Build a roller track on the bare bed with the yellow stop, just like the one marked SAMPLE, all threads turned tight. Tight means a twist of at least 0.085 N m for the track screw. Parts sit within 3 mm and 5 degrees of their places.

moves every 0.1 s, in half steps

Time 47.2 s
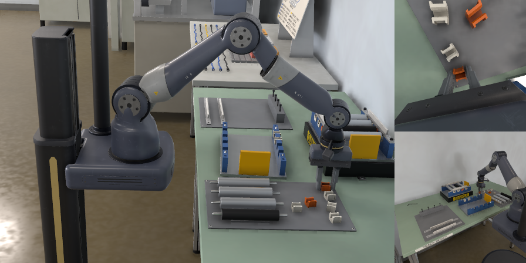C524 R599691587499600500400499506030e532582598

hold
hold
hold
hold
R498488498
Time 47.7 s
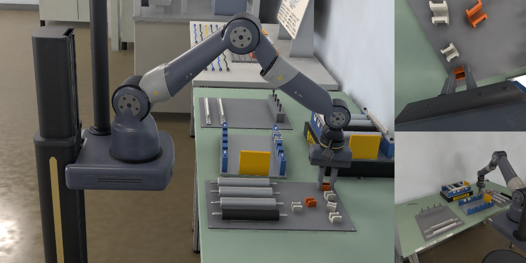C524 R599691587499600500400499506022e532582598

R498472500
R496448503
R495428507
R485420521
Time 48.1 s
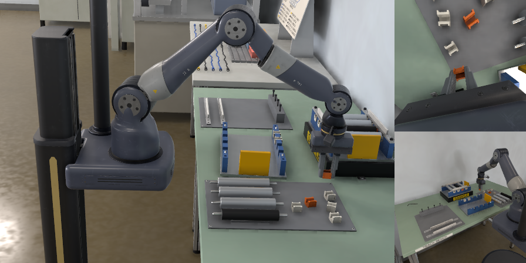C524 R598679588499600500400499506022e528577599

R473424541
R461444564
R451466578500498500500
R446486585
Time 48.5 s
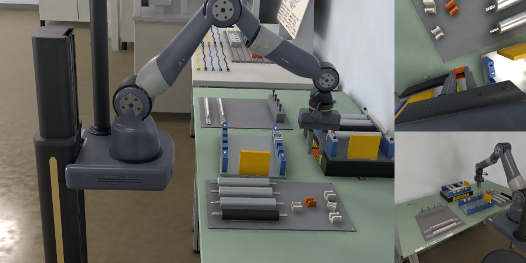C524 R589669602500600499400500505022e519567606

R446494587
R446498587502498502500
R446498587
R446500583
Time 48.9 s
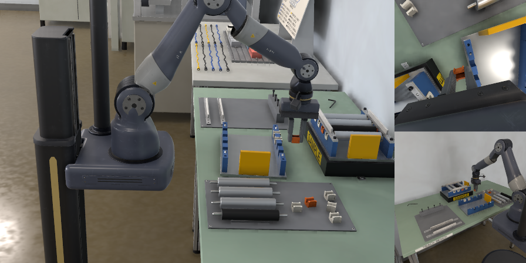C524 R578669621499600500400499504022e512561614

R449502578500498500500
R463514557
R476528539
R487532519
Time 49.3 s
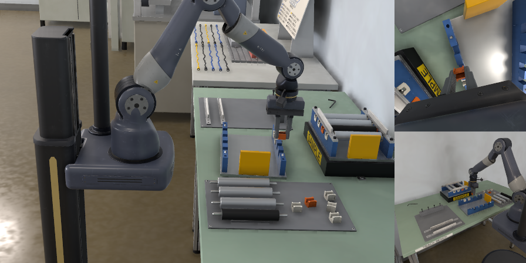C524 R571673633499600499400499504022e508559620

R493526507
R498514500
hold
hold
hold
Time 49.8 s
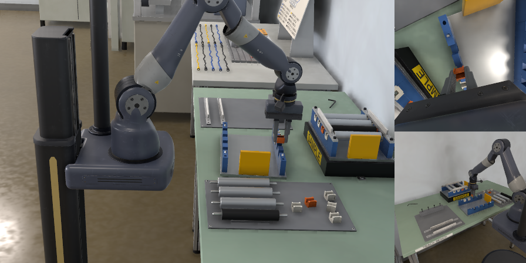C524 R571676633499600499400499504022e510560621

hold
hold
R499500496
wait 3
R498504500
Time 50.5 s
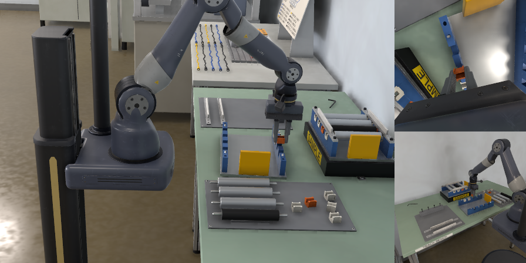C524 R571676633499600499400499504022e510560621

R498510500
R500512500
R500514498
R498516498
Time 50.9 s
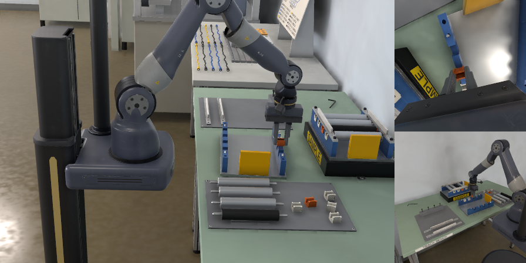C524 R571679633499600499400499504022e512562621

R498520498
R500518500
R498514498
R498508498
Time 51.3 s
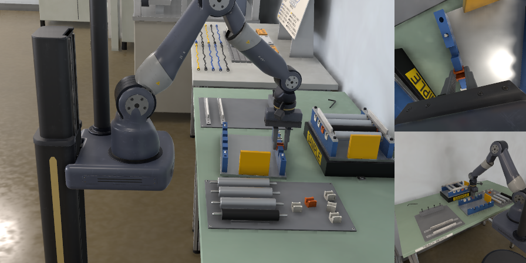C524 R571682633499600499400499504022e514563622

hold
hold
R500500500500500500510
R500500500500500500508
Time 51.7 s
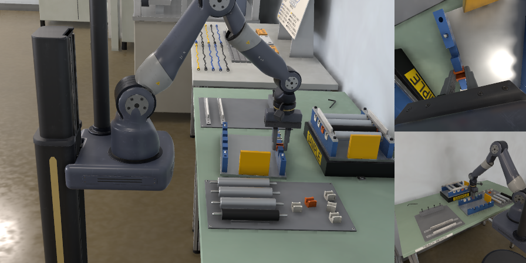C524 R571683633499600499400499504029e514563622

R498500498
hold
hold
hold
R500486500
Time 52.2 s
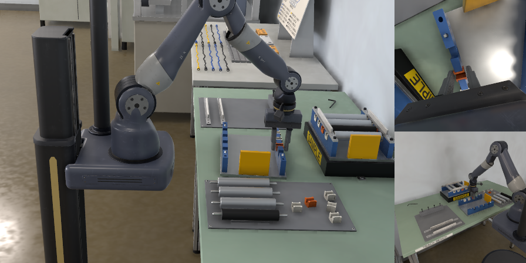C524 R571683633499600499400499504030e514563622

R500472498
R501454494
R505442485
R514450465500496500500
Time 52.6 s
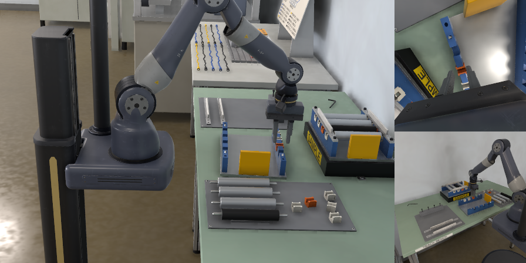C524 R572674632499600499400499504030e510560620

R524468443500494500500
R537486420500492500500
R543496409500490500500
R544500403500488500500
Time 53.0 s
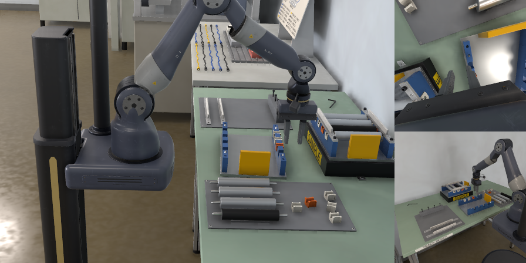C524 R579670616499600500400499498030e512561613

R542500405500488500500
R542500405500490500500
R544498405500490500500
R544498405498490498500
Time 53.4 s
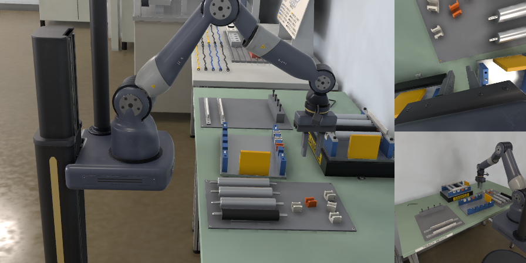C524 R589670596499600501401499489030e519567604

R542502407498490498500
R538510416500490500500
R532522427500492500500
R522536451
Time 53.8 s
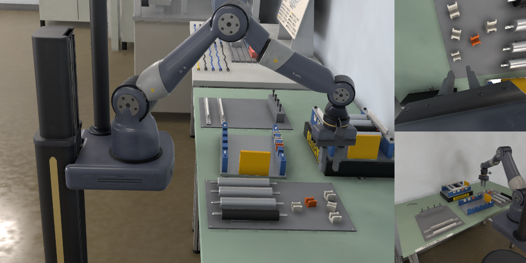C524 R597673577498600501402499482030e525575595

R511546472500498498500
R504542487500498498500
R501530496
R498514500
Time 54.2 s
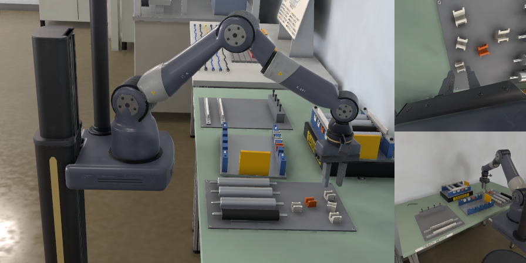C524 R599681574499600500402499481030e529580592

hold
hold
hold
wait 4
R498498502
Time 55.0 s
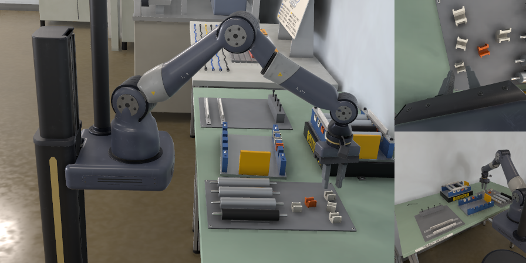C524 R599682574499600500402499481030e529580592

hold
hold
hold
R496508499
R496520499
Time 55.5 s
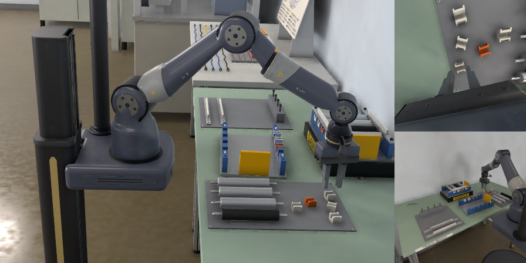C524 R599683574499600500402499481030e529580592

R498530498
R500536498
R498532500
R498520500
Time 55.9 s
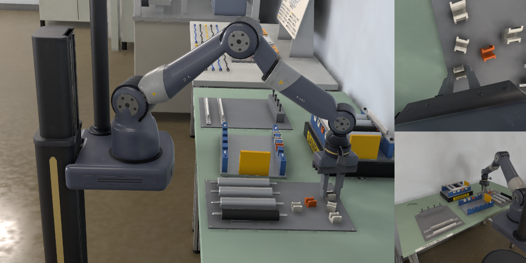C524 R599690574499600500402499481030e532584592

R498508500
hold
hold
R498498500500500500470
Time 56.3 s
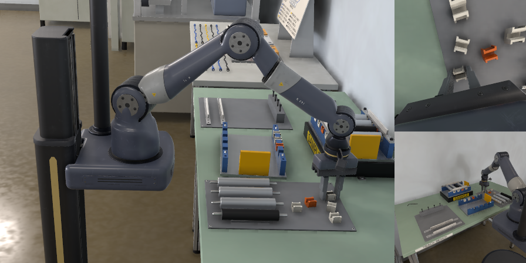C524 R599691574499600500402499481030e532584591

hold
hold
hold
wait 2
R498488500
